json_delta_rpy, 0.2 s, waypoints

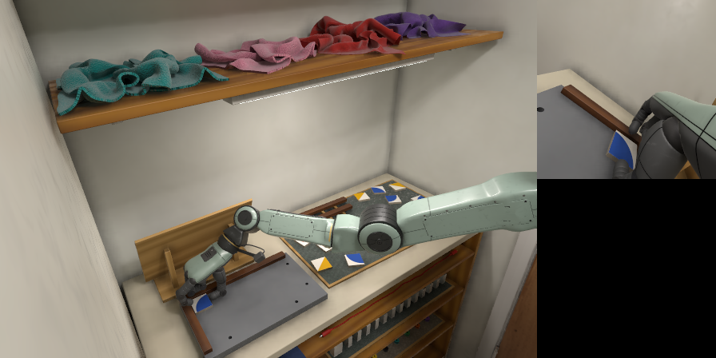R 546 682 33, -2 26 -96, -6 96 26, 30, tips 22 22 129, 22 89 131, 8 54 75, -14 52 67. Camera -152 783 769, 79 -38 -48, -46 -89 -6

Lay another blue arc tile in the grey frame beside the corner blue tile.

{"arm": {"position": {"x": -0.1, "y": 4.9, "z": 3.0}, "rotation": {"roll": 0.1, "pitch": 0.0, "yaw": 0.0}, "grip": 0.30, "thumb": {"thumb_x": -1.5, "thumb_y": -3.2, "thumb_z": 3.4}, "index": {"index_x": -0.9, "index_y": 3.2, "index_z": 3.8}, "middle": {"middle_x": 0.0, "middle_y": -2.0, "middle_z": 7.6}, "ring": {"ring_x": 0.0, "ring_y": -2.6, "ring_z": 6.6}}}
